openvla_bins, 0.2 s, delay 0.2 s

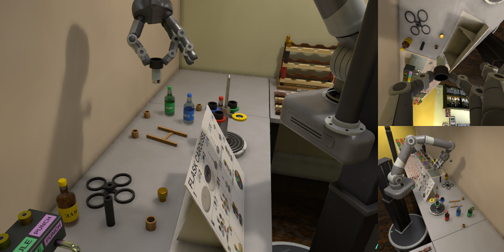R -92 -190 823, 7 100 1, 99 -7 15, 30, tips 0 -27 175, 30 99 175, 0 26 178, -30 99 175. Base. Camera 660, 3 -88 -47

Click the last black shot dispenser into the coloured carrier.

151 93 143 131 138 133 26 128 128 128 128 128 128 128 128 128 128 128 128 128 128 128
